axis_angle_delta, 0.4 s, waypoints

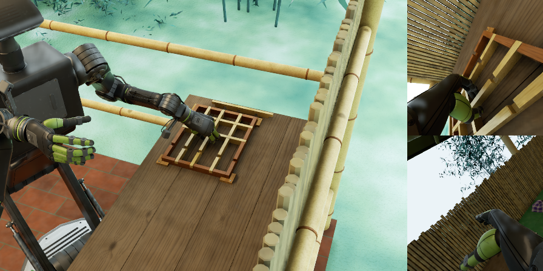R 448 -25 1297, 49 86 -11, 87 -47 15, 96, tips 15 -12 123, 21 106 124, 4 106 125, -13 107 122, -28 104 102. L 254 528 800, -13 41 -90, -93 -37 -3, 26, tips 15 -26 124, 23 -67 125, 6 -67 126, -10 -40 63, -21 -38 59. Base. Camera 1230 -379 1998, -55 50 -66, 69 72 -3

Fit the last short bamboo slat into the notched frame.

right rotation: 0.90 -0.44 0.03 0.1
left position: -0.1 0.9 2.3; rotation: -0.10 0.14 0.99 3.6; gripper: 2.6; thumb: 0.0 0.0 0.0; index: 0.0 0.0 0.0; middle: 0.0 0.0 0.0; ring: 0.0 0.0 0.2; little: 0.0 0.0 0.0
base: 0.0 0.0 0.0
